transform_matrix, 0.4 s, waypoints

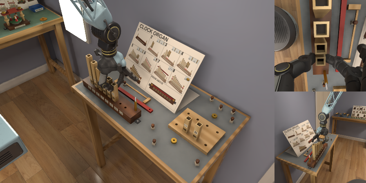R 608 -26 135, 5 1 -100, 99 -11 5, 14, tips 0 -20 174, 30 95 177, 0 18 176, -30 103 174. Camera 124 -609 796, 54 49 -68, 67 -74 0
matrix: 0.110 0.993 0.048 0.608 0.994 -0.111 0.006 -0.026 0.011 0.047 -0.999 0.135; gripper: 0.014; thumb: 0.000 -0.020 0.174; index: 0.030 0.095 0.177; middle: 0.000 0.018 0.176; ring: -0.030 0.103 0.174

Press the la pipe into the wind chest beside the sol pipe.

matrix: 0.111 0.993 0.047 0.608 0.994 -0.111 0.006 -0.025 0.011 0.046 -0.999 0.136; gripper: 0.009; middle: 0.000 0.017 0.177; ring: -0.030 0.104 0.174
